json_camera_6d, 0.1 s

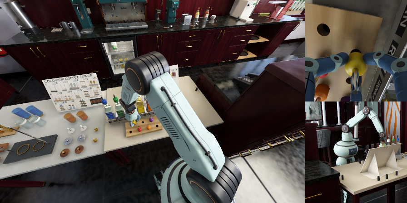R -148 159 809, 0 63 77, 11 -77 63, 25, tips 0 -21 146, 17 10 145, -17 10 145. Base. Camera 1552, 0 -63 -77
{"arm": {"position": [-0.148, 0.159, 0.809], "rotation": [-0.994, -0.082, 0.070, 0.108, -0.769, 0.630], "gripper": 0.025, "thumb": [0.000, -0.021, 0.146], "index": [0.017, 0.010, 0.145], "middle": [-0.017, 0.010, 0.145]}, "base": [0.000, 0.000, 0.000]}

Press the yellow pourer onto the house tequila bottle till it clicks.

{"arm": {"position": [-0.147, 0.137, 0.783], "rotation": [-0.994, -0.081, 0.070, 0.107, -0.769, 0.631], "gripper": 0.010, "thumb": [0.000, -0.008, 0.140], "index": [0.002, 0.001, 0.137], "middle": [-0.002, 0.001, 0.137]}, "base": [0.000, 0.000, 0.000]}
